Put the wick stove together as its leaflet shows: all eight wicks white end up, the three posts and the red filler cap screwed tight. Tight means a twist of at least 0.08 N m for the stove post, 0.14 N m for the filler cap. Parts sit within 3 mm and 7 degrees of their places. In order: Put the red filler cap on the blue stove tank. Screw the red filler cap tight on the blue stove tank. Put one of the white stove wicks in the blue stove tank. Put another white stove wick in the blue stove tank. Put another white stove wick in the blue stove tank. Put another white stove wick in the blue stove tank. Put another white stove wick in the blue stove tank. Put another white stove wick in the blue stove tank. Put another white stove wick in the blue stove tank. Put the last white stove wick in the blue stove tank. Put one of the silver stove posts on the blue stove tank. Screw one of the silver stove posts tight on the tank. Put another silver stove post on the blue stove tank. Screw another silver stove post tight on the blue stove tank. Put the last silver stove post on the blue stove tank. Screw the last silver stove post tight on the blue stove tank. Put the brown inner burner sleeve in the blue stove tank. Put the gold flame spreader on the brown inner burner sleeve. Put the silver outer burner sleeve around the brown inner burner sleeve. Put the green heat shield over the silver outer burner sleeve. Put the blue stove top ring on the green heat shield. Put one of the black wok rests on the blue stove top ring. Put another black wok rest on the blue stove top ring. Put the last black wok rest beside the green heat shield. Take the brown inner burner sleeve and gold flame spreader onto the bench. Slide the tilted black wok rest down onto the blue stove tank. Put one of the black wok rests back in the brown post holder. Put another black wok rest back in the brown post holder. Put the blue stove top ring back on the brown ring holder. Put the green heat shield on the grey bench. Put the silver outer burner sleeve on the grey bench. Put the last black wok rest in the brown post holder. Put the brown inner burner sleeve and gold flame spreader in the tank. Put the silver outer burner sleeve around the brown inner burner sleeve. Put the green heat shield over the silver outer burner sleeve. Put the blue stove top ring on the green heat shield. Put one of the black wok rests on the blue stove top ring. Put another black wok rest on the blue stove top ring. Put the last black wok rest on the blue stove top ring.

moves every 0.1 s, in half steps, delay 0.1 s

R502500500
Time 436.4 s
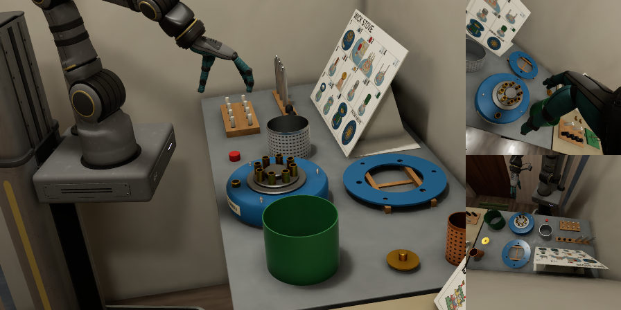C526 R487601541500600500599500487080t513490603i520589604m505590605e397550586

hold
Ri501500500
Rm501500500
Ri502500500m502500500
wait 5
B497504500
B491513500
B482525500
B474537500
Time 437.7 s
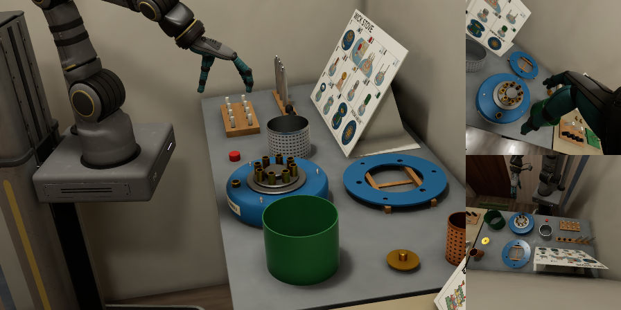C526 R487602543500600500599500487080t513490603i520589604m505590605e396550588

B468546501
R498498502 B466550501
B466550500
B468546500
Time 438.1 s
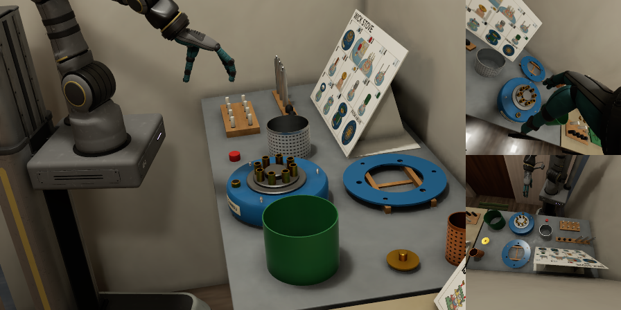C526 R477601562500600500599500488080t513490603i520589604m505590605e386550607

B473538500
B481527500
B491514500
hold
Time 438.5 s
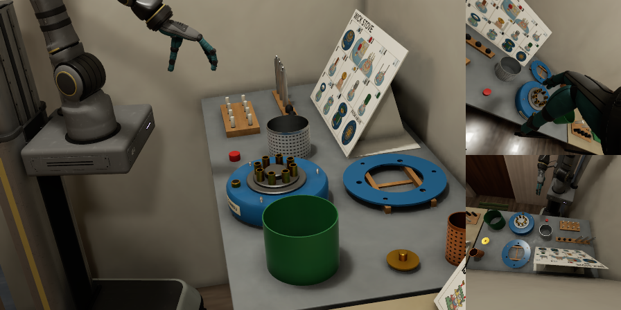C526 R467601579500600500599500487080t513490603i520589604m505590605e377550624

hold
hold
hold
hold
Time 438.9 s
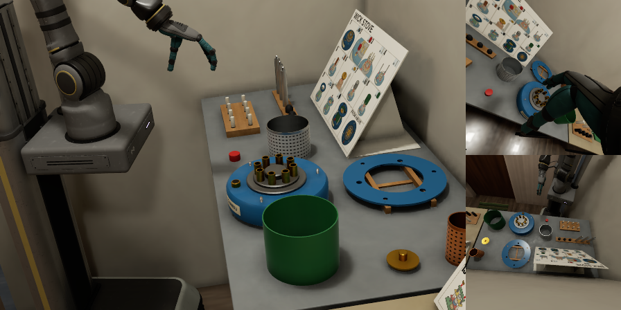C526 R467601580500600500599500487080t513490603i520589604m505590605e377550625

hold
hold
R502508500e500508500
R502524500e500524500
R502542500e500540500
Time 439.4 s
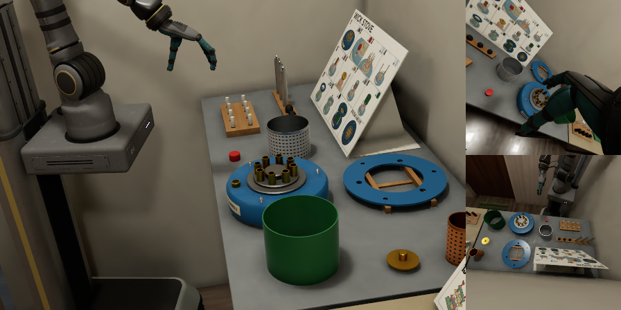C526 R467601580500600500599500487080t513490603i520589604m505590605e377550625

R502550498e500550500
R502546498e500550500
R500532498e500536500
R500514500
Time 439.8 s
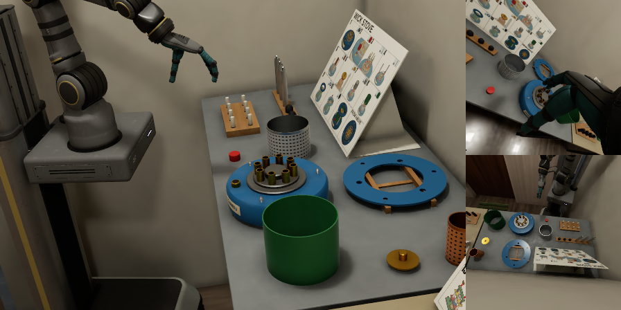C526 R467609580500600500599500488080t513490603i520589604m505590605e377558625

hold
hold
hold
hold
R507516507500494500500t500505501i500492501m500494500
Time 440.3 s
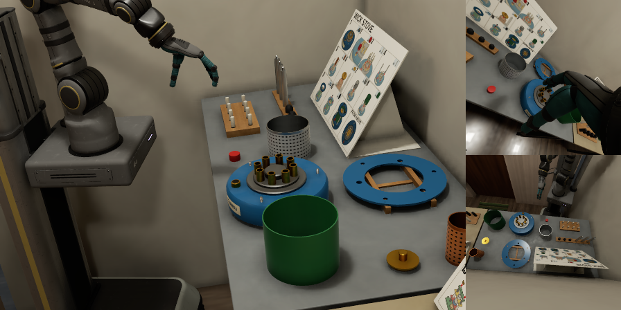C526 R467611580500600500599500488080t513490603i520589604m505590605e377560625

R515532515500490500500t500511501i500486501m500489500
R525554526500482500500t500512501i500486501m500488500
R531568533500478500500t500513500i500489500m500488500
R537586542500472500500t500511500i500495500m500488500
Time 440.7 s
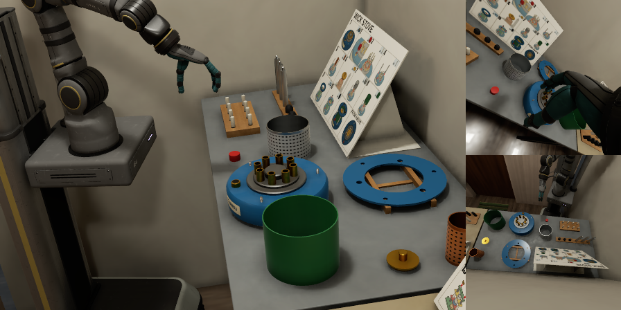C526 R470617583500600500600500495063t513500605i520575606m505579605e378560624

R542596547500468500500t500505500i500496500m500495500
R545606552500464500500t500505500i500496500m500495500
R547608554500464500500t500504500i500498500m500499500
R545608552500464500500t500513499i500495500m500494499
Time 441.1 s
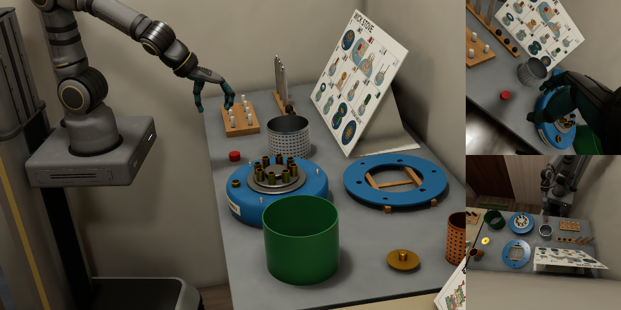C526 R477634592500600500599500515048t513509605i520569606m505570605e386558619

R542600549500466500500t500501500i500499500m500499500
R535588542502472500500t500508499i500494499m500494499
R529574533502478500500t500495500i500501499m500501500
R518556521502486498500i500501500
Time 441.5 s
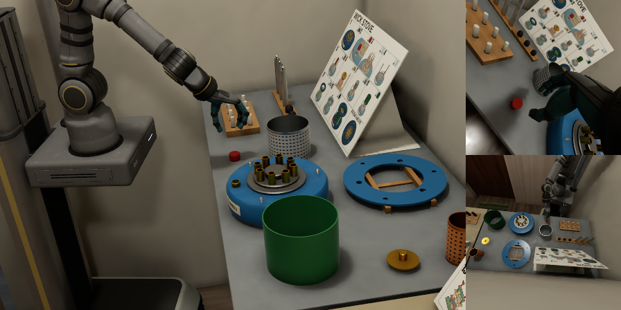C526 R484652600499600500594501533037t513516604i520565605m505566605e401559615

R512540512500492498500
R505524505500496498500
R502514502t500499500
hold
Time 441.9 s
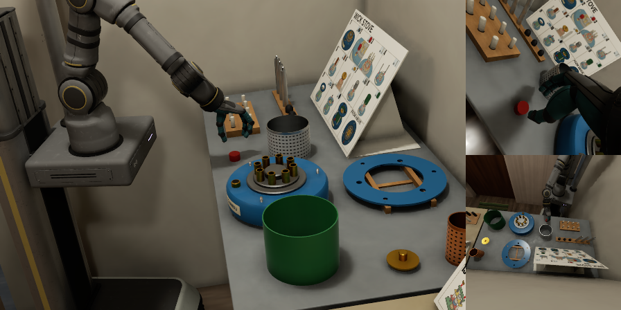C526 R486659603500600500592500538044t513511604i520567605m505568605e409561614

R502502500
hold
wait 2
R498512500
R496524501
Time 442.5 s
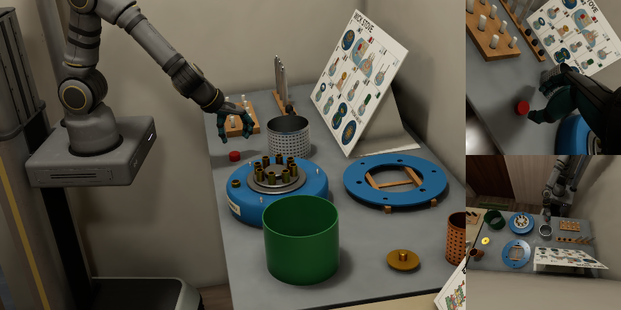C526 R486659603500600500592500539044t513511604i520567605m505568605e409561614

R492540502
R492546500
R494548499
R498544498500498500500t500503500i500497500m500498500
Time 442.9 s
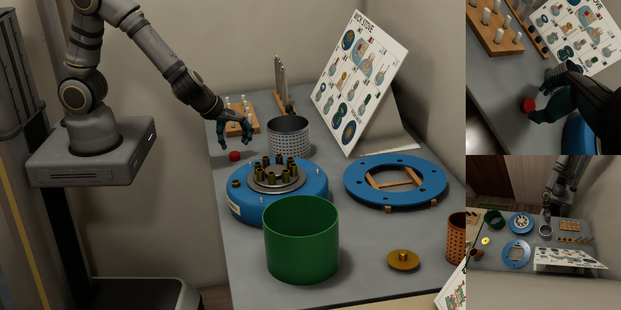C526 R485665603500600500592500539044t513511604i520567605m505568605e412562613

R500536500t500505500i500495500m500496500
R500528500t500505500i500495500m500496500
Rt500505500i500495500m500496500
Rt500504500i500495500m500496500
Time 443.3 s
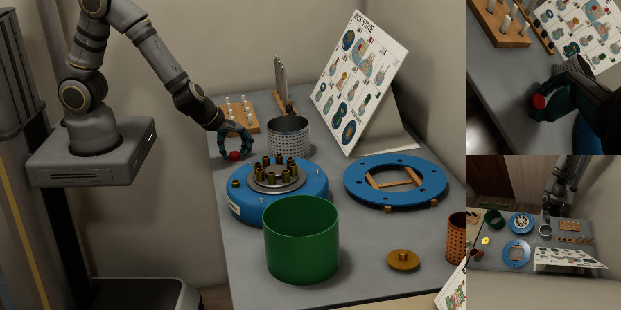C526 R485672603500600500592500540037t513515604i520563605m505565605e417565611

Rt500504500i500495500m500496500
R500500500t500504500i500495500m500496500
Rt500504500i500494500m500496500
Rt500499500i500499500m500496500
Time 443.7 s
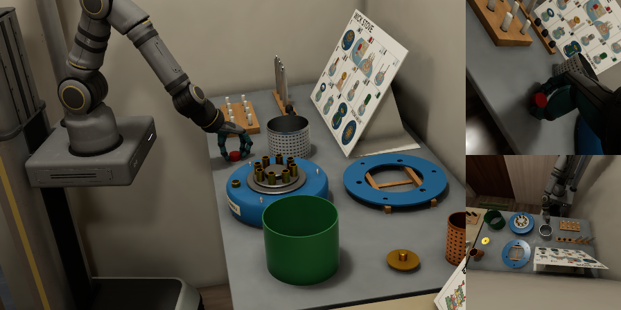C526 R485673603500600500592500539027t513519604i520558606m505560605e418565610

Rm500496501
Rm500496500
Rt500504500i500497500m500500499
Rt501510499i500494499m500499499
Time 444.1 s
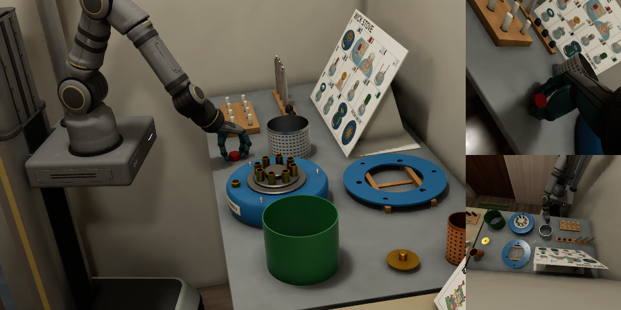C526 R485673603500600500592500539026t513517605i520557606m505556606e418565610

Rt501515497i499492498m500497498
R502498498t501512497i499493498
R502486498t501509498i499494498
R502474491500498500500
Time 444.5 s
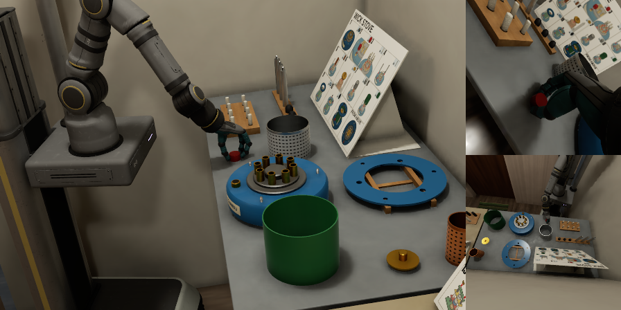C526 R485673603500600500592500539023t513520604i520556606m505557605e418565610

R504464477500492500500
R504462458500486500500i499495499
R506460436500480500500
R507456419500474500500
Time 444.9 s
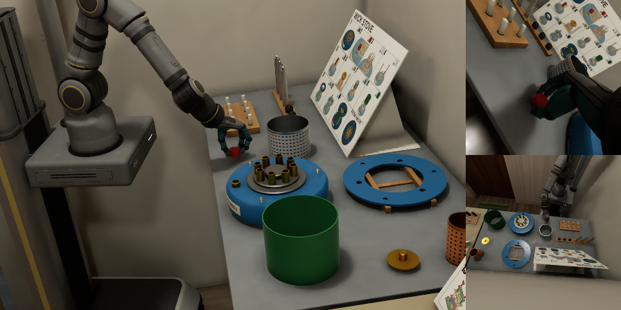C526 R485668600500600500590500543023t513520604i520555605m505557605e415564611

R508452405500470500500
R508448396500466502500t501510498m500496499
R507450389500464502500t501512497i499494498m500495499
R504456385500462502500t501513497
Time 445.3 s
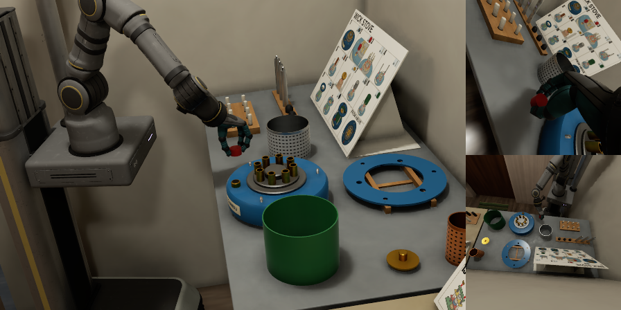C526 R487659584500600500581500558023t513520604i520555605m505557605e418566606

R501464382500460500500
R502470384500460500500m500494498
R503474389500462500500
R503480402500466500500
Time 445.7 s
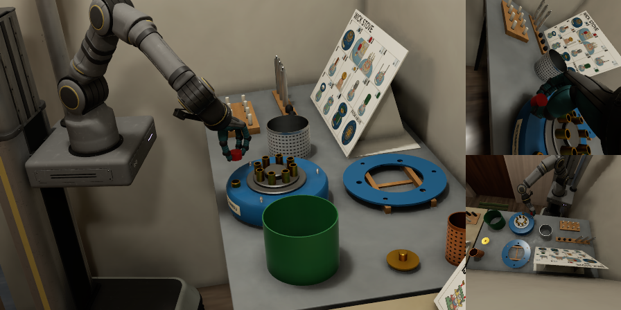C526 R487652564500600500565500576022t513520604i520555605m505557605e425574595

R502484416500472498500
R499490433500478498500
R499500453500484498500
R499508472500490500500
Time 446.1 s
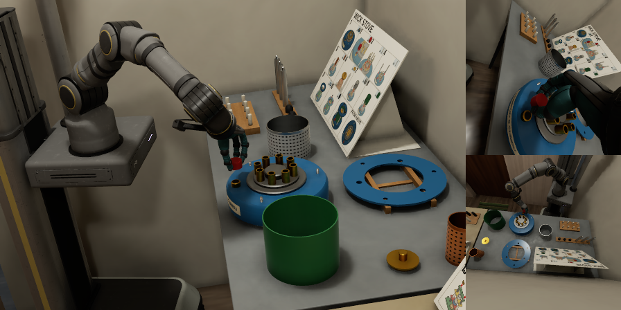C526 R487649548500600500550500587022t513520604i520555605m505557605e430586584

R501510485t500510498i499495499m500495499
R500506492500498500500t500508498i499496499m500496499
hold
hold
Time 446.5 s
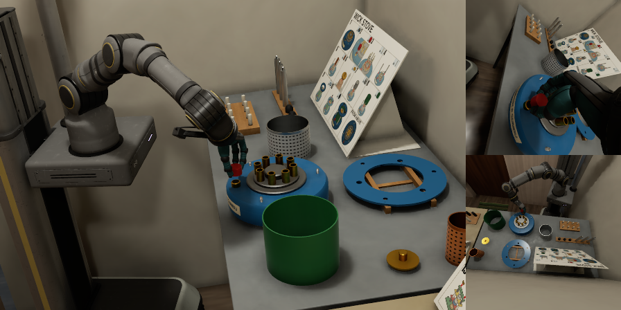C526 R487650544500600500546500589023t513520604i520555605m506557605e431591580

hold
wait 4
R500506500
R500512500
R498518500
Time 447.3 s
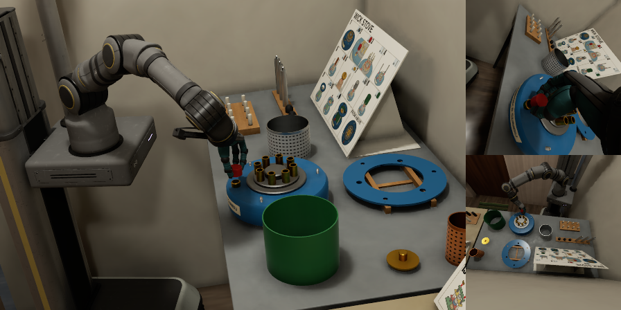C526 R487651544500600500546500589023t512520604i520555605m506557605e431591580

R496520501
R496520501
R498518500
R500516500
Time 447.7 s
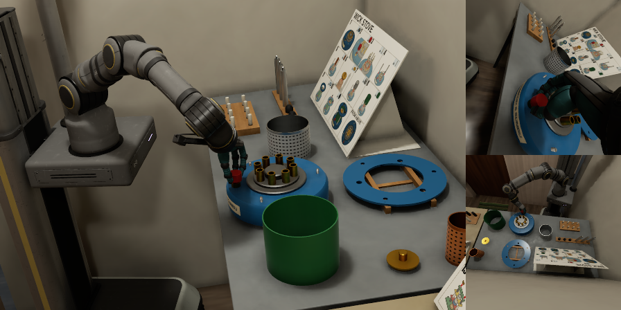C526 R487654544500600500546500589023t512520604i520555605m506557605e431591580

R500512500
hold
Rt501510498m499495498
Rt502512498i500495499
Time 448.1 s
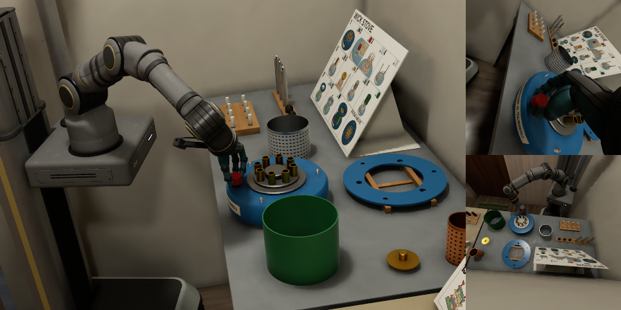C526 R486656544500600500546500589023t512520604i520555605m506556605e432592580

Rt502513497m500494498
Rm500495498
Ri499495499
R500496500t501513497
R500486500
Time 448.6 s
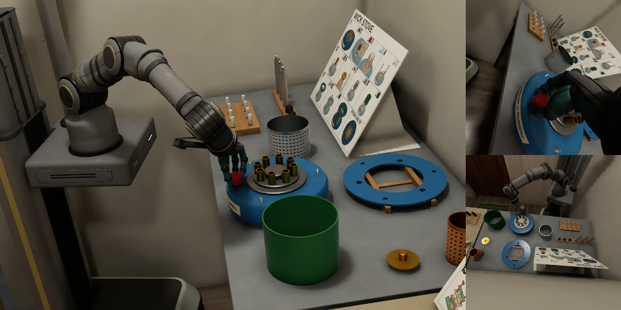C526 R486656544500600500546500589022t513520604i520554605m505556604e432592580

R502474500
R502464500t501508498i500496499m500496499
R500466502
R500472502
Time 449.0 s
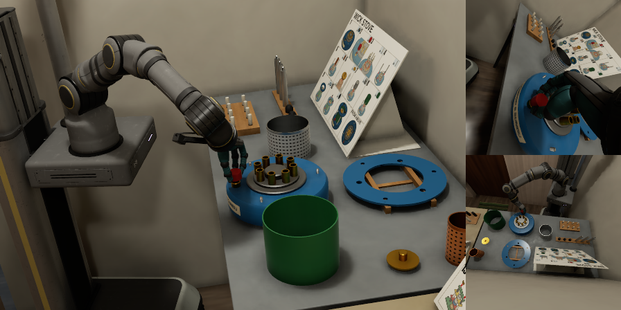C526 R487653544500600500546500589023t513520604i520555605m505556604e431591580

R500482500
R500490500
hold
R500498500
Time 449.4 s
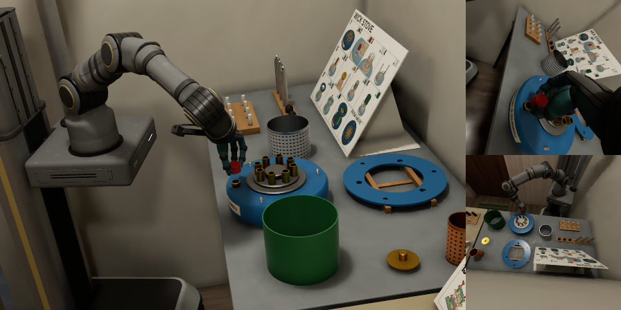C526 R487649544500600500546500589023t513520604i520555605m505557605e431590580

hold
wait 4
R500504500
R500510500
R498516502
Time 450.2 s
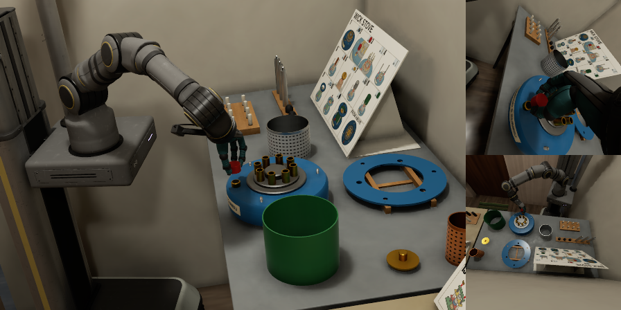C526 R487649544500600500546500589023t513520604i520555605m505557605e431590580

R498520502
R498520502
R500522500
R500520500
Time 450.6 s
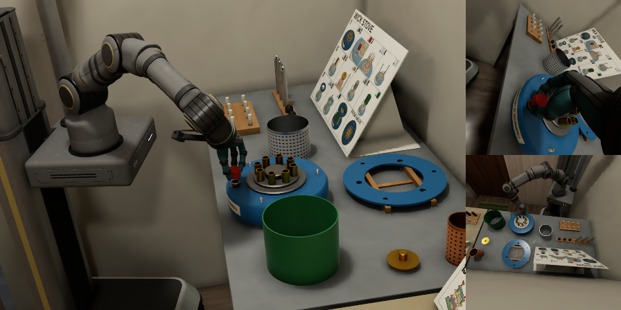C526 R486653544500600500546500589023t513520604i521555605m505557605e431590580

R500518500
R500514500
R500512502
hold
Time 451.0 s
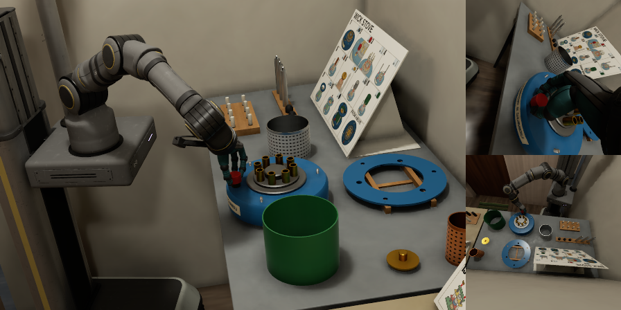C526 R486656544500600500546500589023t513520604i520555605m505557605e431591580

hold
hold
hold
R502498498t500510498i499495498m500495498
R504498497500506500500t500512497i499494498m500494498
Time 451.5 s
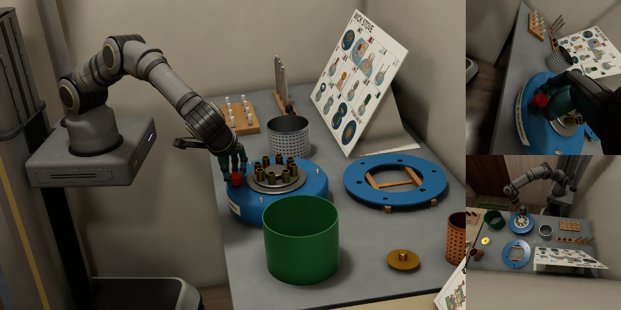C526 R486656544500600500546500589023t513520604i521555605m505557605e431591580

R504498497498542500500e490464524
R502498500498584500500t500513497i499493498
R502496500498616498500t500514496i498492498m500492497
R500498498500628498500t500516496i498491498
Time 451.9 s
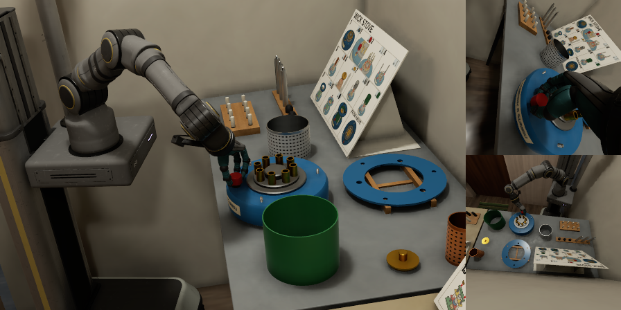C526 R487656544499600500563500578022t514520604i521555605m505557605e430586583

R500498498500630498500t500517496m499491497
R500500498500628500500t500517495
R500500498500628500500
R498500498500626502500e491466579
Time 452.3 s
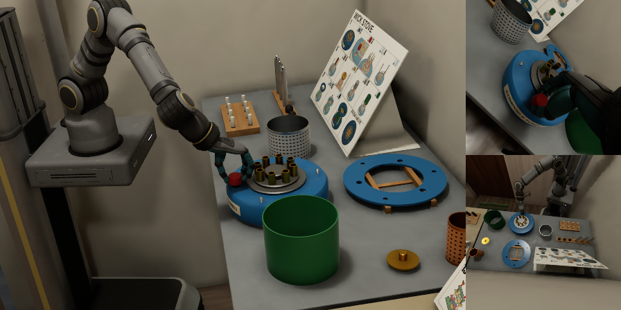C526 R487656544500600500599500510022t513521604i520555606m505556605e423572595

R498500498498622502500
R498502498498616502500
R498504498498614500500t500515496i498489496m500490496
R497500496498618500500e609590654
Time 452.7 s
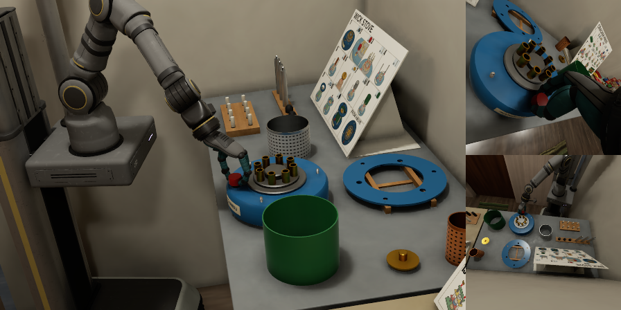C526 R487657545499600501579501439022t513522604i520556606m505558605e424568610

R498498498496622503500
R498494498496624503500
R498496500496626503500
R498496500498628502500
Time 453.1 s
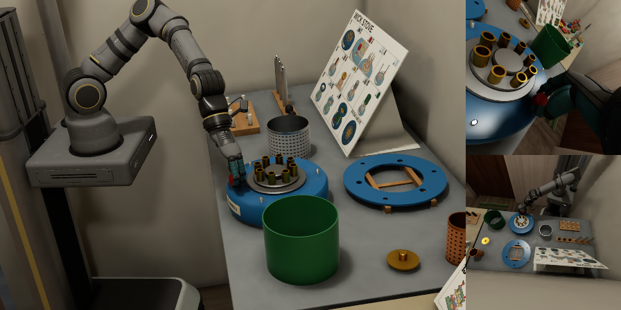C526 R487657544501600501519501402022t514522604i520556605m505557605e442587634

R498498500499630504500
R496498501501630504500
R496498501498602502500
R496496503500560502500
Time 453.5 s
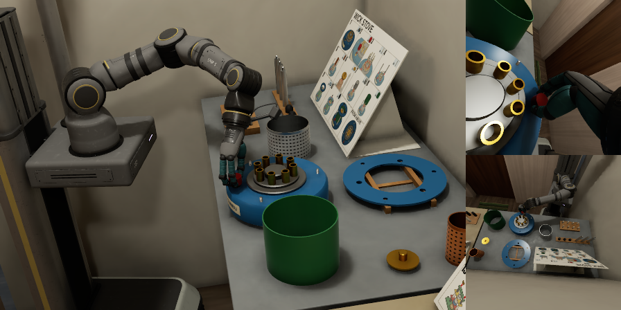C526 R487657544501600500444501417022t513522604i520555605m505557605e453607630

R496496503
hold
Rt499516495i499490497
R498496502500498500500t499515496m500491497
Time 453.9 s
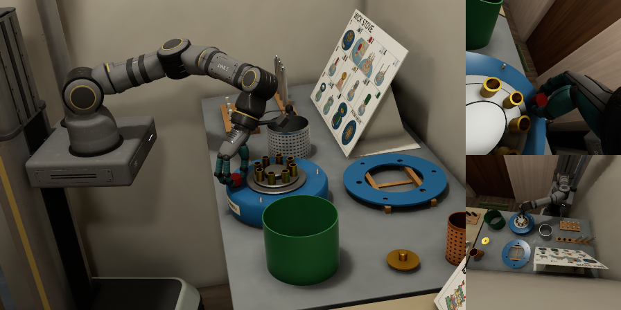C526 R487657544500600500424500435022t513521604i520555605m505557605e454610623

Rt499507498i499496499m500496498
R498496502500496500500t500499500i499500500m499500500
R498496502500470500500i499501500m500501500e496494533
R498498502502430498500t500499500i500502500m500502500
R500498502502396498500t500498500i500502500m500502500
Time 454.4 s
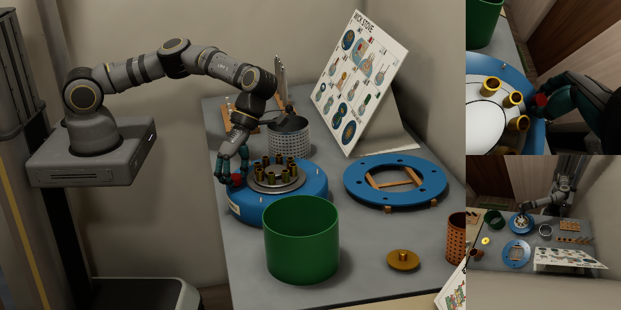C526 R487657544500600500427500432025t514519604i520556605m505558605e454610624

R498500502500380500500t500497500i500503500m500503500
R498500500498376500500t499496500i500505500m500504500e450406546
R498502500498374500500t499497500
R498502498500376500500t499499500
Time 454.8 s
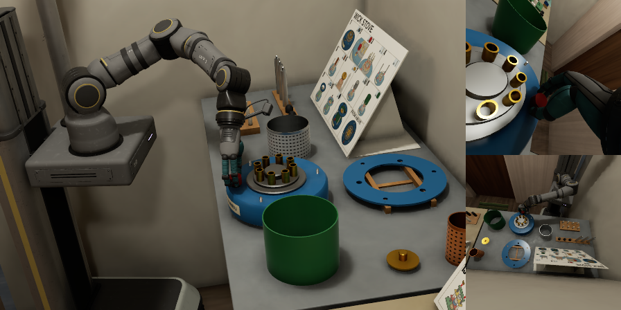C526 R487656544500600501484501401031t514517604i520560606m505561605e448598637

R496504499500376500500
R498504500500380500500
R500496502498386498500
R502490502497388496500
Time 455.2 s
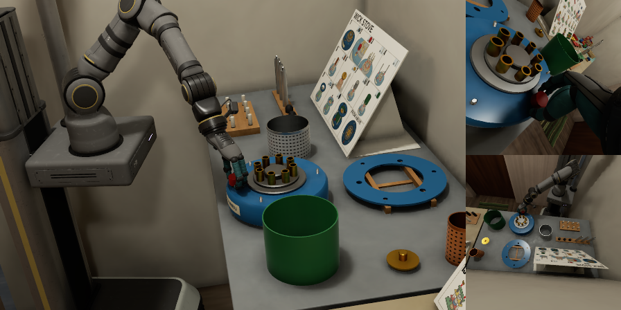C526 R486658544499600502555502417035t513516604i520563606m505563605e433574622

R504488499499384496500m501500500e443484397
R504492499499380496500e482512416
R504496499502376498500
R502498500502376498500
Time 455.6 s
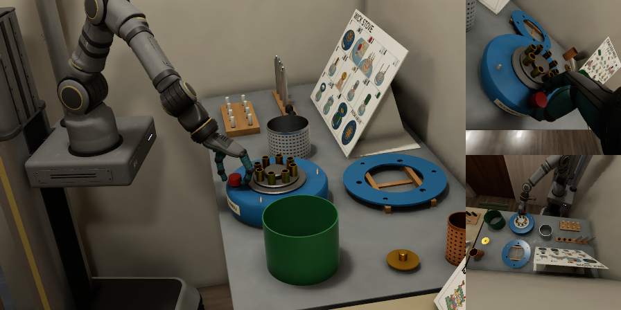C526 R487657544499600500596501472034t513516604i520563606m505563605e421568602

R500500500502376500500
R500502500502376500500
R498504500502376500500
R498504500502392500500t500504500i500495500m500496500
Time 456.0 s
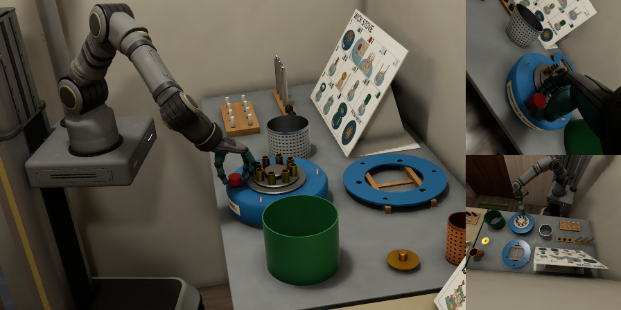C526 R487656544500600499589501545034t513516604i520563606m506563605e426577589

R498502500502430500500t500505500i500494500
Rm500496500
Rt500504500i500494500m500496500
Rt500504500i500499499m500496500
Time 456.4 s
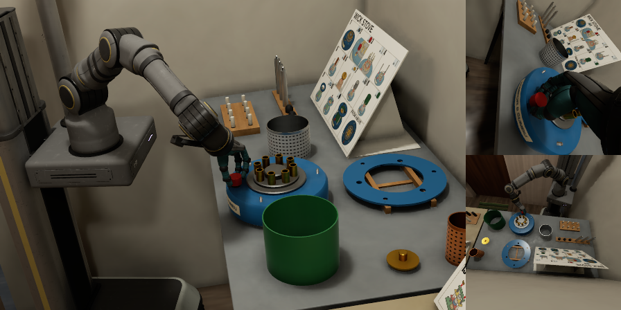C526 R487656544501600500557500582027t513519604i520559606m506559605e430588581

R500500500500500502500t500501500i500497499m499500500
R500500500500516502500t501508498i499494499m499497499
R500500500500554500500t501515496i499491498m499494498
R500500500500592500500t502516495i499490497m500493497
